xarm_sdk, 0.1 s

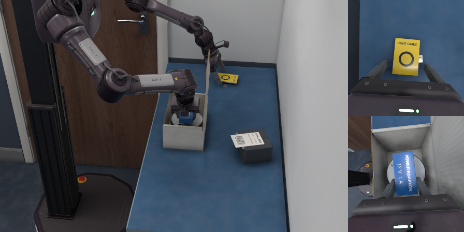R 489 -51 104, -1 44 -90, 100 1 0, 54. L 614 390 26, 44 -6 -90, -12 -99 1, 102. Base. Camera 641 -1725 1351, -10 80 -60, 99 12 0
right.set_servo_cartesian([488.9, -51.4, 104.4, -179.8, -26.1, 90.2])
right.set_gripper_position(415)
left.set_servo_cartesian([613.8, 390.4, 26.1, 179.6, -26.1, -6.9])
left.set_gripper_position(790)
base.move(0.0, 0.0, 0.0)

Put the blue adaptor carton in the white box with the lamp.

right.set_servo_cartesian([489.5, -52.7, 88.5, -180.0, -26.1, 90.3])
right.set_gripper_position(340)
left.set_servo_cartesian([613.9, 390.4, 21.1, 179.8, -26.2, -6.9])
base.move(-0.1, 0.0, 0.0)
